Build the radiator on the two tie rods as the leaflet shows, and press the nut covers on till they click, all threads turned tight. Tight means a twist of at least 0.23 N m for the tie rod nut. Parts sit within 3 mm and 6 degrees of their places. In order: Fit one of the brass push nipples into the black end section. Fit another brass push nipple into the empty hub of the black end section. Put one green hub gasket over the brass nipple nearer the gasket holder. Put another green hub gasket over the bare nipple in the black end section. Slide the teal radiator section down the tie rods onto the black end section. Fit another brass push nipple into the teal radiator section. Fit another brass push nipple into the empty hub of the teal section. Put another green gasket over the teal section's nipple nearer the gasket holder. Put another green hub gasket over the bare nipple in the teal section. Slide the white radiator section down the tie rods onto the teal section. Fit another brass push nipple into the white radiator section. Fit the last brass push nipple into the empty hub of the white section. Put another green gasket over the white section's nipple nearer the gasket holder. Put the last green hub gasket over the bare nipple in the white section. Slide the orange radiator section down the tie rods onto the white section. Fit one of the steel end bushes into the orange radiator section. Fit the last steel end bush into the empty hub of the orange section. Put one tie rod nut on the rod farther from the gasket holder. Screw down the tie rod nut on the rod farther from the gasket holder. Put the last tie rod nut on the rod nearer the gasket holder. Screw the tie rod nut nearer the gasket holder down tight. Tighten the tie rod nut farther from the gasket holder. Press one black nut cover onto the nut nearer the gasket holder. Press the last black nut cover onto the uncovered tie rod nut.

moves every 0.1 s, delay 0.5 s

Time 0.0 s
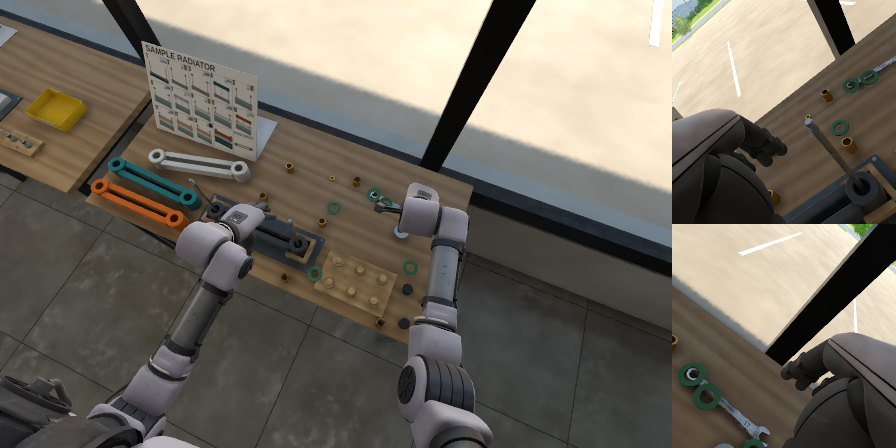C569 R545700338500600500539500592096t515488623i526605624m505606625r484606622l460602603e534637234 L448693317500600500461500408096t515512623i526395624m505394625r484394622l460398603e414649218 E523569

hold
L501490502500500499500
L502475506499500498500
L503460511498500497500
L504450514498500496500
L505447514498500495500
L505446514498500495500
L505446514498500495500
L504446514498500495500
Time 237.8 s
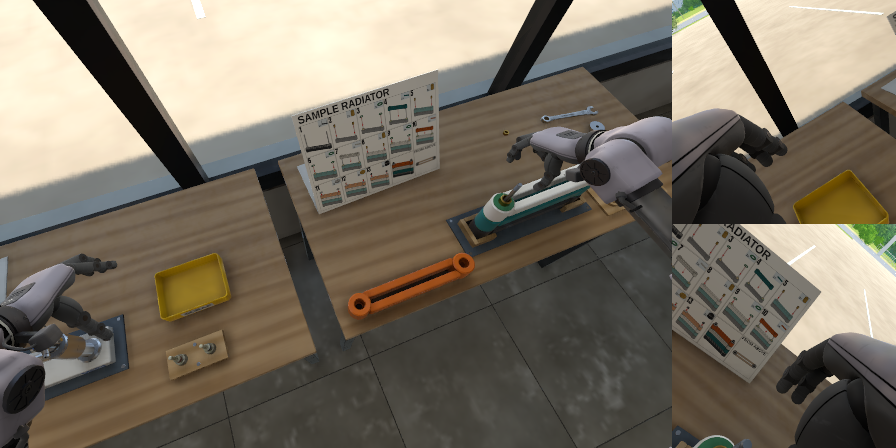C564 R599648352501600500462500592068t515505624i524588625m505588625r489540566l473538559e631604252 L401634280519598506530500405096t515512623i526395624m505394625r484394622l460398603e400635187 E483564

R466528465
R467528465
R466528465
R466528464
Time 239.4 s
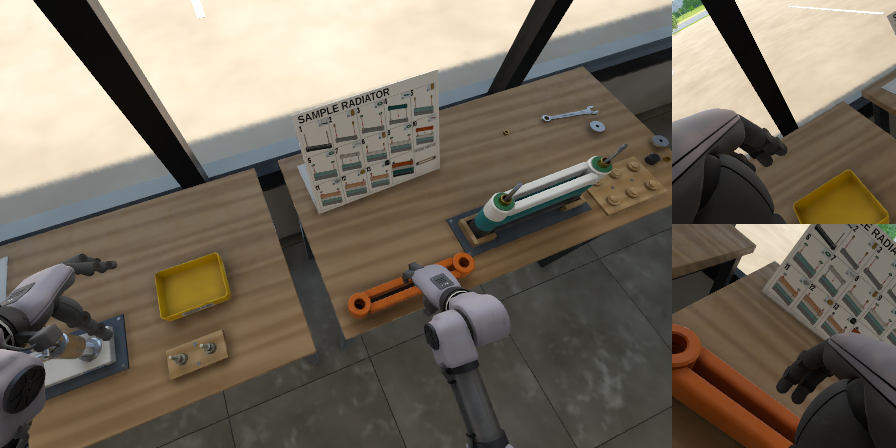C564 R544692295500600500462500592068t515505624i524588625m505588625r489540566l473538559e567648195 L401634280519598506530500405096t515512623i526395624m505394625r484394622l460398603e400635187 E483564

R500500500
R500501500
hold
hold
hold
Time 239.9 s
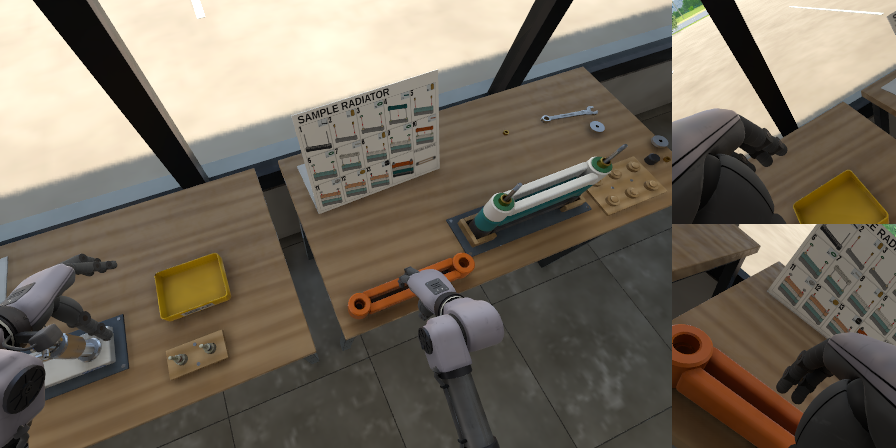C564 R543693294500600500461500592068t515505624i524588625m505588625r489540566l473538559e562648192 L401634280519598506530500405096t515512623i526395624m505394625r484394622l460398603e400635187 E483564

R503504511
R506508522
R508511530
R507514529
R504518519
R502520509
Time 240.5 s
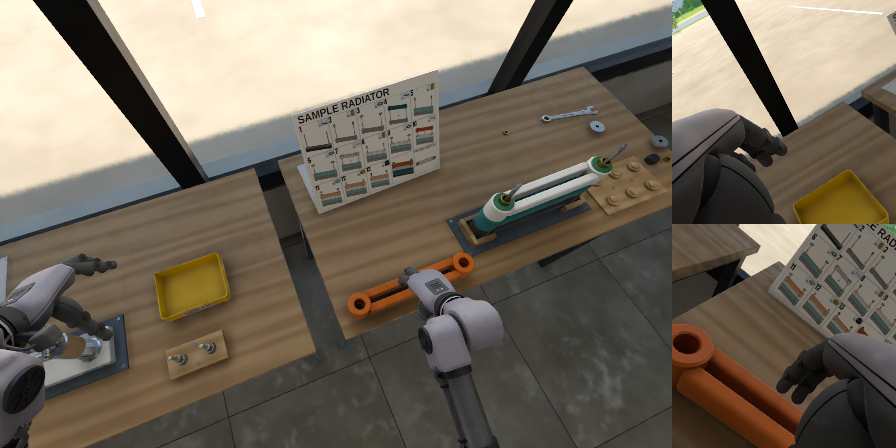C564 R543693294500600500461500592068t515505624i524588625m505588625r489540566l473538559e562648192 L401634280519598506530500405096t515512623i526395624m505394625r484394622l460398603e400635187 E483564

R501522503
R501521501
R500520500
R500518499
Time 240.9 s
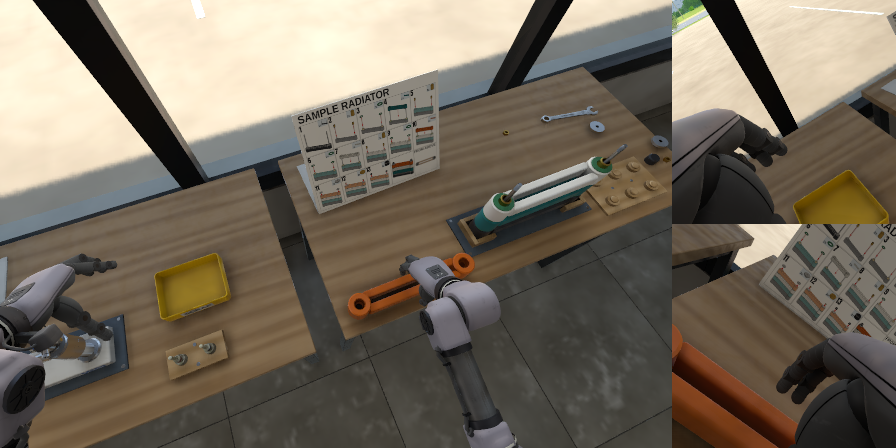C564 R545698304500600500461500592068t515505624i524588625m505588625r489540566l473538559e568651203 L401634280519598506530500405096t515512623i526395624m505394625r484394622l460398603e400635187 E483564

R500511499
R500504500
hold
Rt500503500i500498500m500498500
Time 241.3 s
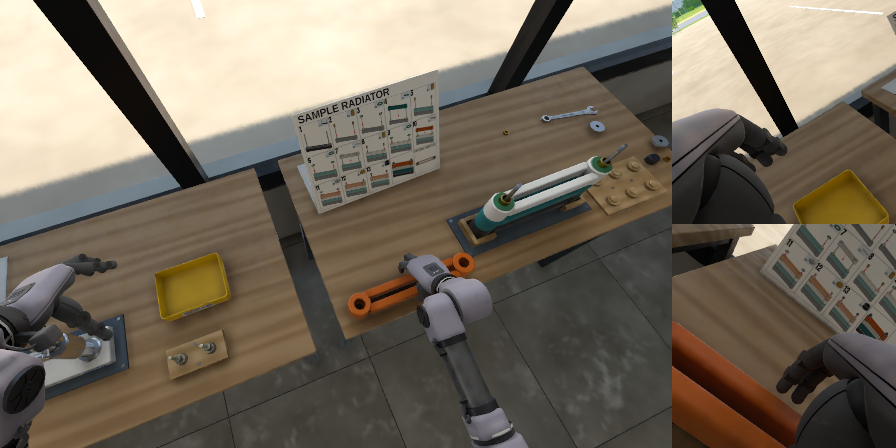C564 R546706307500600500461500592068t515505624i524588625m505588625r489540566l473538559e569651206 L401634280519598506530500405096t515512623i526395624m505394625r484394622l460398603e400635187 E483564

Rt500506500i500495500m500495500
Rt500506500
Rt500505500i500495500m500495500
Rt500505500i500495500m500495500
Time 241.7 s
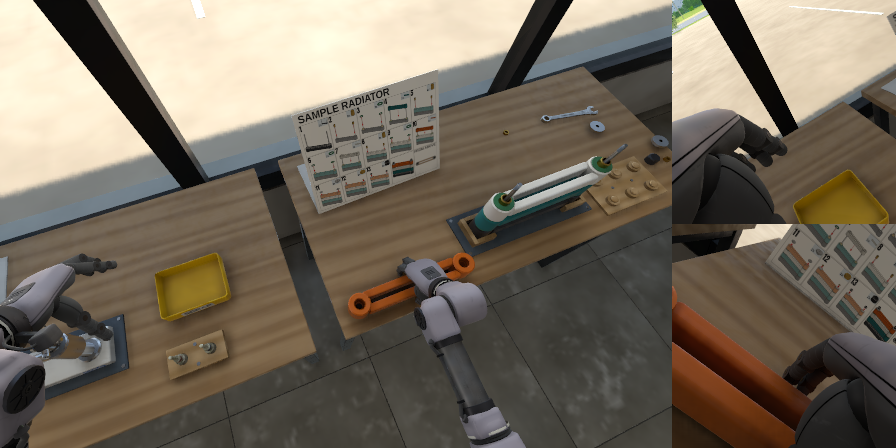C564 R546712307500600500461500592068t515505624i524588625m505588625r489540566l473538559e568651206 L401634280519598506530500405096t515512623i526395624m505394625r484394622l460398603e400635187 E483564

Rt500499500i500495500m500495500
Rt500499500i500499500m500495500
Rt501511499i500495499r500500499l500500499
Rt502525496i499490499m500492498r500500497l500500497
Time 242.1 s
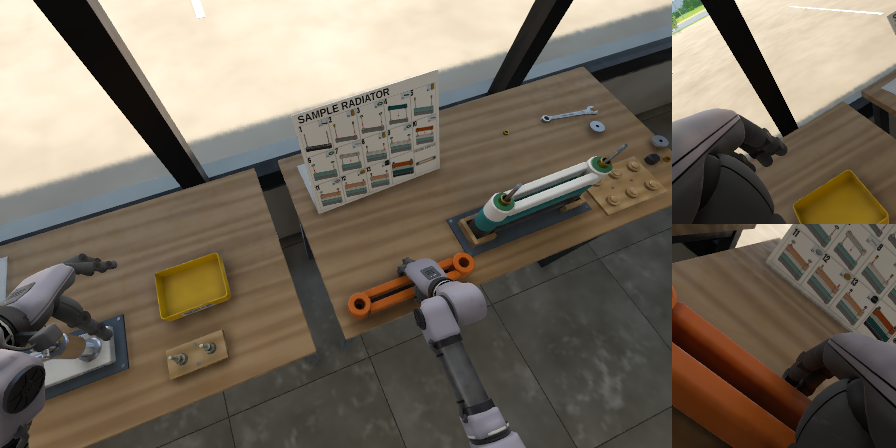C564 R546712307500600500461500592058t515511624i524584625m505583625r489540566l473538559e568651206 L401634280519598506530500405096t515512623i526395624m505394625r484394622l460398603e400635187 E483564

Rt503534493i499486498m500487497
R500498500i499485498m500486496r500500497l500500498
R500491501t503533492i499483497m500484496r500500497l500500498
R500482501l500500498
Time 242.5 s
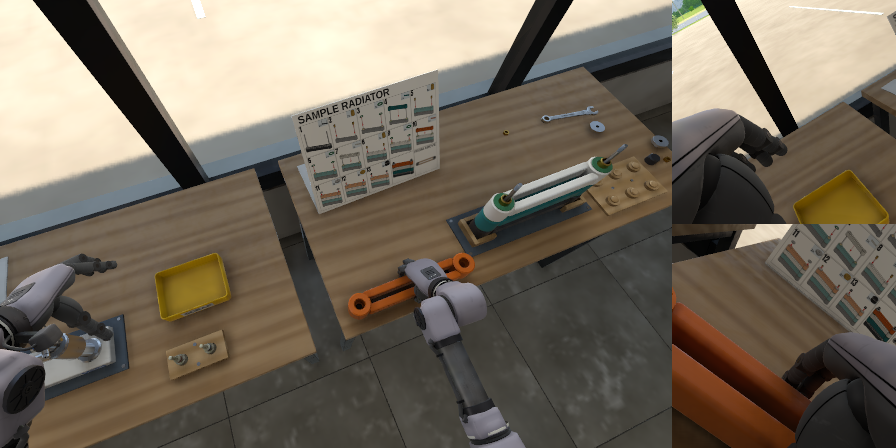C564 R546711307500600500461500592054t515511624i523580625m505579625r489540566l473538559e568651206 L401634280519598506530500405096t515512623i526395624m505394625r484394622l460398603e400635187 E483564

R500467502r500500497l500500498
R500455503
R498447506r500501497l500501498
R497445510
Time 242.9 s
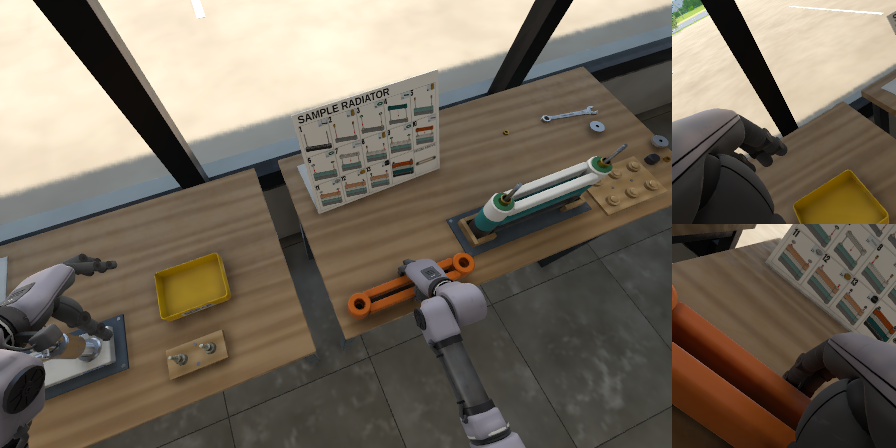C564 R546711306500600500461500592050t515514624i523580625m505579625r489540562l473538556e568651206 L401634280519598506530500405096t515512623i526395624m505394625r484394622l460398603e400635187 E483564

R495445514
R495443518500499500500r500501499l500501498
R494442520
R495444519499499500500
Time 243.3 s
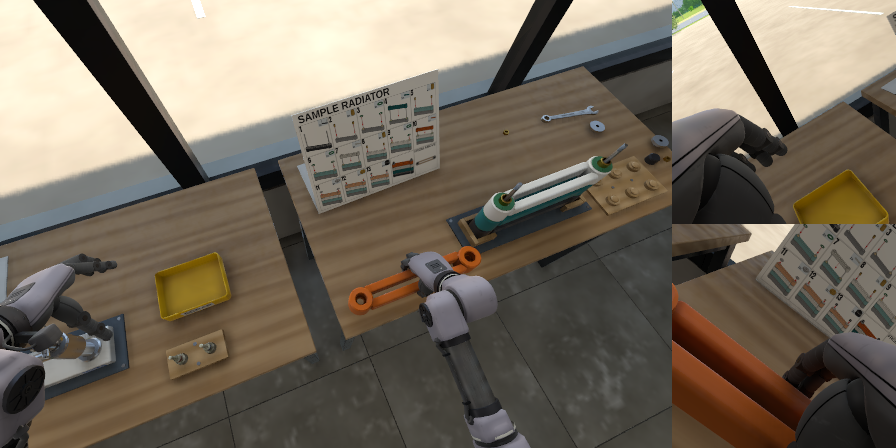C564 R546697307500600500461500592050t515514624i523580625m505579625r489540558l473538554e569651206 L401634280519598506530500405096t515512623i526395624m505394625r484394622l460398603e400635187 E483564

R494444519499499500500r500501499l500501499
R495445519500498500500
R500445521
R507449524500499500500
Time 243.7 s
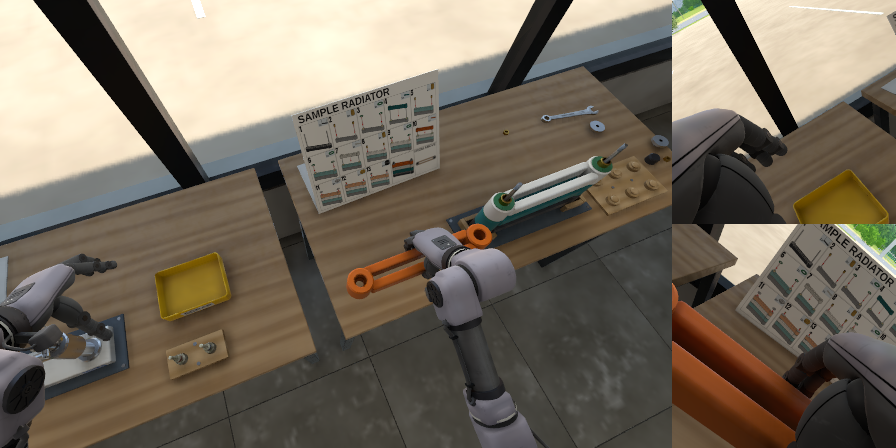C564 R544675313500600500461500592050t515514624i523580625m505579625r488541556l472539552e568652214 L401634280519598506530500405096t515512623i526395624m505394625r484394622l460398603e400635187 E483564

R522457528500499500500
R535469530500498500500
R546484529
R549494527500499500500
